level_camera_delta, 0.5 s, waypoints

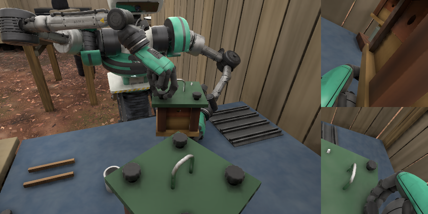R 5 257 512, 0 100 0, 94 0 -34, 18, tips 14 29 124, 24 64 125, 6 62 125, -10 41 58, -21 40 53. L 65 455 565, -91 30 -29, -30 1 95, 78, tips 15 2 124, 24 -91 126, 6 -91 125, -10 -43 56, -22 -42 51. Base. Camera 513, 0 51 86, 100 0 0

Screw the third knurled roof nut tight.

R500500502500621500485t504518495i499490497m500493497r499502497l500501499 L500500500500500500486t503464498i499519500m499518498r500500500l501500500 B500500500
